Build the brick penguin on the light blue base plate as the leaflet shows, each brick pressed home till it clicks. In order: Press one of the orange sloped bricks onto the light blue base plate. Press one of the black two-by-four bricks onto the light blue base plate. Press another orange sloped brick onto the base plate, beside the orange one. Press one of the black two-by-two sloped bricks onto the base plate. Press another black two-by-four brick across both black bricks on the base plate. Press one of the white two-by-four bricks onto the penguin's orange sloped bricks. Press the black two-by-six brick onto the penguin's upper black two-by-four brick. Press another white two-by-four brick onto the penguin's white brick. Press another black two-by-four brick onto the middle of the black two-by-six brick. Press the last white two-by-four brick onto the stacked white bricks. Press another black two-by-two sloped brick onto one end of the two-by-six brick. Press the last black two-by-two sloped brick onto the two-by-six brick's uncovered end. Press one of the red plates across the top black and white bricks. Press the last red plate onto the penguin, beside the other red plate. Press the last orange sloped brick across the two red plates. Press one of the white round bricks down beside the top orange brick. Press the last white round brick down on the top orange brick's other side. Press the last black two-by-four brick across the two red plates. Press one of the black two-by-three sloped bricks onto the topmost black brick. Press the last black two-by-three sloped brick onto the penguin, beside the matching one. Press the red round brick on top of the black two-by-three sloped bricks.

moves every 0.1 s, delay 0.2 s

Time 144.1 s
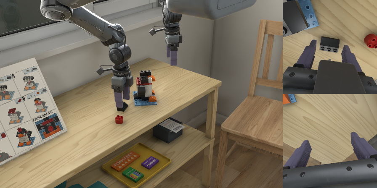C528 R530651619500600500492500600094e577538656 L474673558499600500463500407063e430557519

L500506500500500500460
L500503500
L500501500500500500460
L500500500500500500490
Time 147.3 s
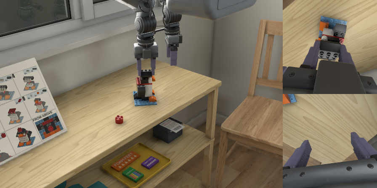C528 R530651619500600500492500600094e577538656 L499647574499600501400499491047e444539546

L500502500
L500503500
L500506500
L500509500
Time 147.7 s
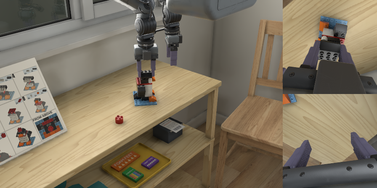C528 R530651619500600500492500600094e577538656 L499649574499600501400499491047e444539546

L500510500
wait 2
L500504500
L500501500500500500510
L500500500
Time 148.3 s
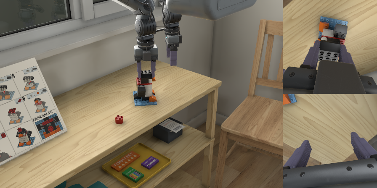C528 R530651619500600500492500600094e577538656 L499650574499600501400499491047e445540546

hold
hold
hold
hold
